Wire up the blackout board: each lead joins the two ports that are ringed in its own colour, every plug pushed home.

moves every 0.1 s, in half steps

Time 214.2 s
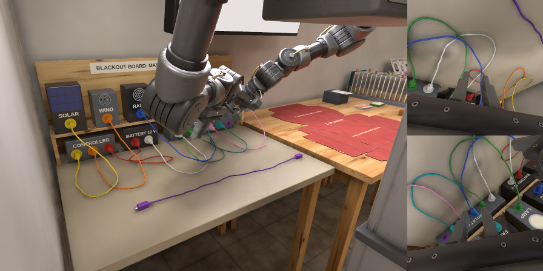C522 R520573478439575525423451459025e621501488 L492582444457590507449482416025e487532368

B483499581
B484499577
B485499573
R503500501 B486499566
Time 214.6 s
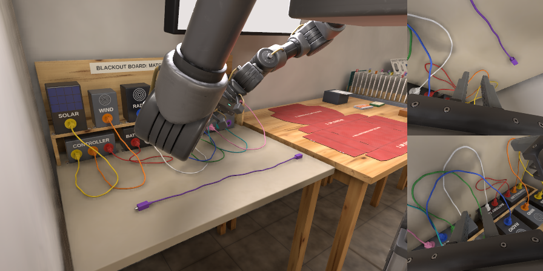C522 R499572456435575511434451443025e594501488 L479582417456590497470482406025e491532342

L501500502 B487499560
B489499552
R501498502 B492499542
L501500502 B494499531
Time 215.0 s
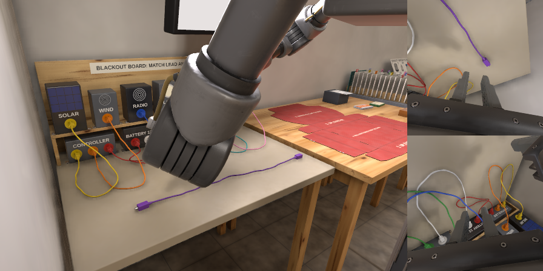C522 R488572439434575500444451433025e577501486 L475582397457590490484482403025e497532325

R500500504 B496499521
R501502504 L501500504 B498499511
R503500503 L501500504
hold
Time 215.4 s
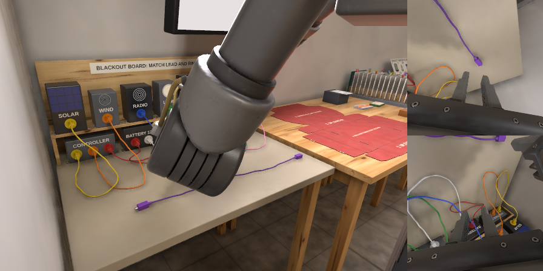C522 R485572435434575498446451431025e573501485 L474582393458590489488482402025e499532321

hold
hold
R515504505502508499500 L497502497501496502500 B500500500
R535512513503516497500 L494506496503490503500
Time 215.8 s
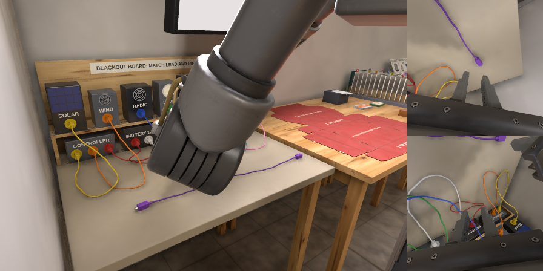C522 R486573435435576499445452432025e574501485 L474582393458590488489482402025e499532321

R560520523503526497500 L492510495503484503500
R572524529503532497500e544520503 L490512495504478505500
R583526529502536493500e546520502 L488514496504476505500
R583524527502538493500e542518499 L487514494505478507500
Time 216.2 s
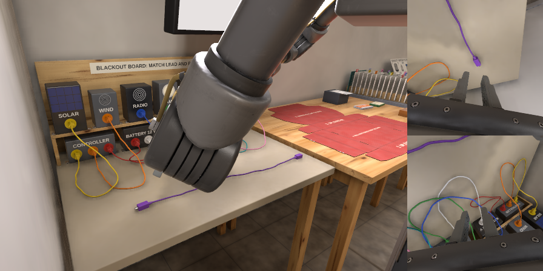C522 R500577441439578514430455444025e582505486 L472585392457589485504485401025e498531323

R582522525501538491500e544518499 L486514492504478505500
R581520523498538490500 L486514492504476505500
R579518522497538491500 L487514494504476505500
R578518520495538491500 L489512493505478507500
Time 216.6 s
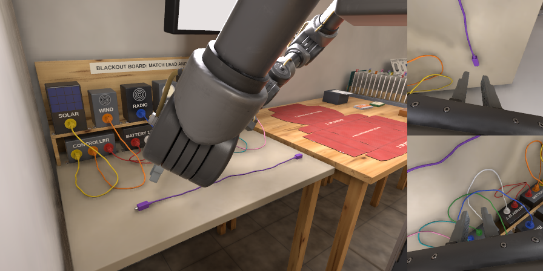C522 R517581445450582528415460466025e592509485 L469588390456588480520488403025e498530325

R577516518494536489500 L489512493505478507500
R575514517494536489500 L487514494504478505500
R576512516493536488500 L487514494504478505500
R574512515493536488500 L489514493505478507500
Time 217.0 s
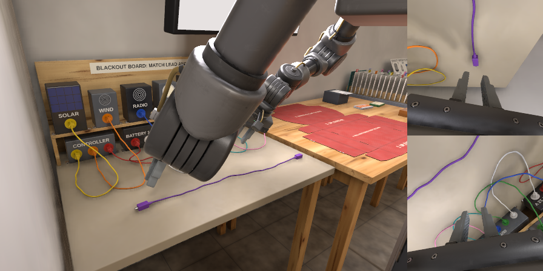C522 R532584449465587535407465491025e610518477 L466591389456586475536492407025e498530327

R574512515493536488500 L489514493505476507500
R572510516493536488500 L488514492504476505500
R569510515493534486500 L487514494504478505500
R571510514493536486500 L487514494504478505500
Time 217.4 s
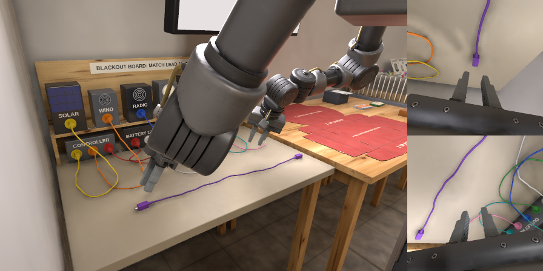C522 R548587452483591537405475517025e629527462 L464594388457585471551496414025e498529329

R569510515495536487500 L489512493504480505500
R570510517495536487500e543512448 L492510495504484505500
R570512517494536485500e538512447 L495506498501490504500
R568512515494536485500e531508452
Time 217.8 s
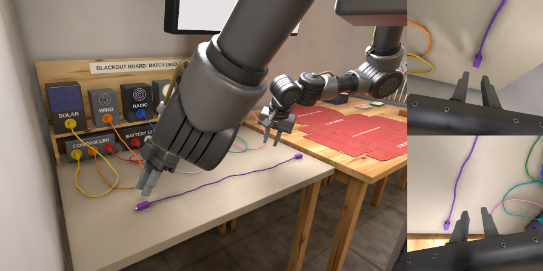C522 R561589455498594535409484538025e638530450 L462596387458585468561500420025e499529332

R568512517497536486500e527504464
R567512520500536487500e525502469
R567514520500536487500e522502473
R565514521500536487500
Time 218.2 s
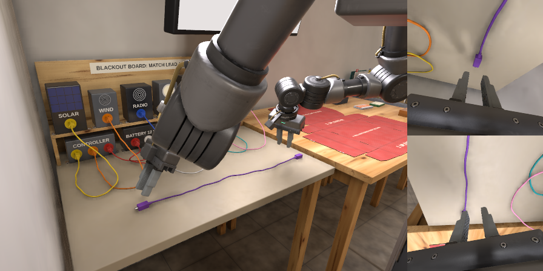C522 R575592459516594531421494561025e644531442 L462596387458585467561500421025e499529332

R568516522500536487500
R564516523500536489500
R554514518502530493500
R540510515502522495500
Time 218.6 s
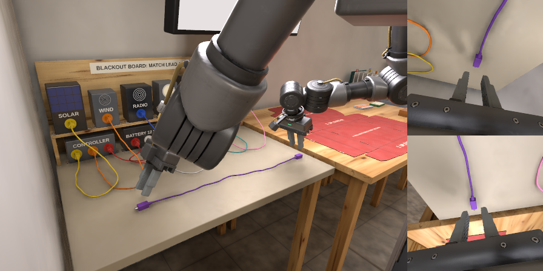C522 R589595464531592523440500580025e647531437 L462596387458585467561500421025e499529332

R522506509501512497500
hold
hold
hold
hold
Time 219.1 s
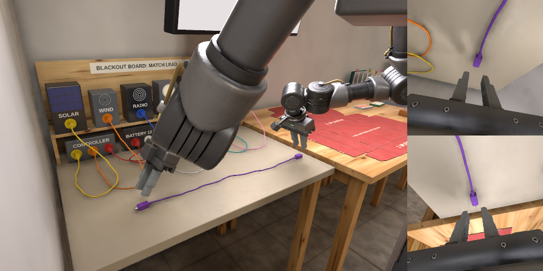C522 R592596465534592522445500583025e648531436 L462596387458585467561500421025e499529332

hold
R497500499 L500502500
R496500500 L497502499
hold
hold
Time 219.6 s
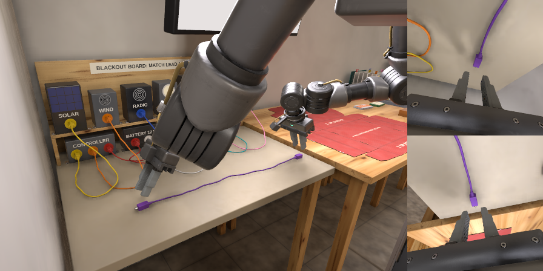C522 R592596465533592522445500583025e648531436 L462596387458585467561500421025e499529332

hold
R502516499500504500500 L503516501502498499500
R503532501499508498500 L503532501
R503542501501508497500 L504542500
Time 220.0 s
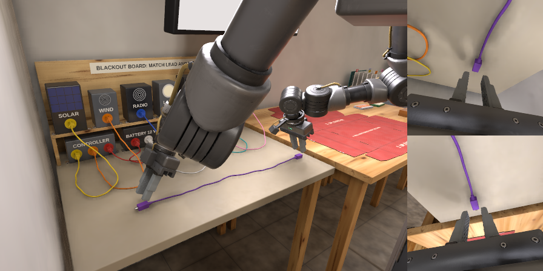C522 R592599465534591521447500585025e646532435 L462599387459585467562500421025e501529333

R503542501502506499500 L503542501500498500500
R503538501500504500500 L503536501
R502528499 L501526502
R500514500 L500514500
